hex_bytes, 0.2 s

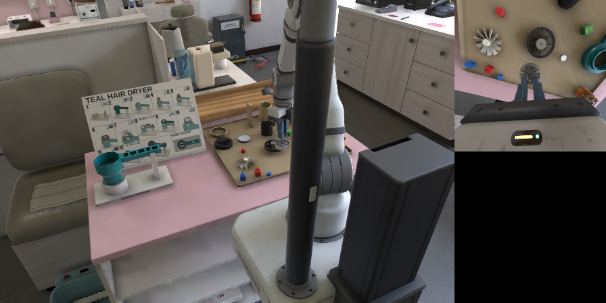R 160 654 1062, 1 100 -1, 72 0 69, 11. Base. Camera 771, -4 56 83, 100 6 0

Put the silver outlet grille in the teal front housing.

93560877B7EC7F5801FEE800800800
